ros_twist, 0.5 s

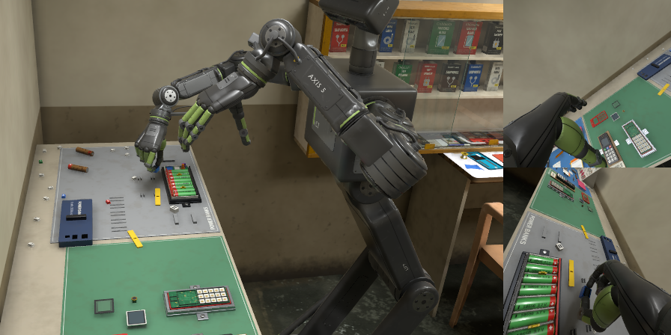R 503 -290 63, 0 -1 -100, 51 86 -1, 9, tips 17 30 107, 18 62 109, 7 45 63, -10 43 56, -22 41 51. L 446 311 412, 0 0 -100, -100 0 0, 96, tips 15 12 123, 21 -106 124, 4 -106 125, -13 -107 122, -28 -104 102. Base. Camera 654 1310 840, -25 -87 -43, -97 24 7

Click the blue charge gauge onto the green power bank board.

right_twist: {linear: {x: -0.103, y: -0.181, z: -0.030}, angular: {x: 0.01, y: 0.01, z: 0.96}}
right_gripper: {position: 0.000}
right_thumb: {thumb_x: 0.000, thumb_y: 0.000, thumb_z: 0.000}
right_index: {index_x: 0.000, index_y: 0.000, index_z: 0.000}
right_middle: {middle_x: 0.000, middle_y: 0.000, middle_z: 0.000}
right_ring: {ring_x: 0.000, ring_y: 0.000, ring_z: 0.000}
right_little: {little_x: 0.000, little_y: 0.000, little_z: 0.000}
left_twist: {linear: {x: 0.000, y: -0.002, z: 0.001}, angular: {x: 0.00, y: 0.00, z: 0.00}}
left_gripper: {position: 0.096}
left_thumb: {thumb_x: 0.000, thumb_y: 0.000, thumb_z: 0.000}
left_index: {index_x: 0.000, index_y: 0.000, index_z: 0.000}
left_middle: {middle_x: 0.000, middle_y: 0.000, middle_z: 0.000}
left_ring: {ring_x: 0.000, ring_y: 0.000, ring_z: 0.000}
left_little: {little_x: 0.000, little_y: 0.000, little_z: 0.000}
cmd_vel: {linear: {x: 0.000, y: 0.000}, angular: {z: 0.000}}
